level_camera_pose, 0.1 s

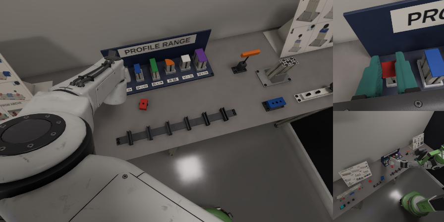R -208 543 407, -20 57 80, 97 0 25, 24. Base. Camera 653, 0 93 36, 100 0 0
R448636352480557580597500525024 B500500500

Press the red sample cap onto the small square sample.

R447637353479557580597500525013
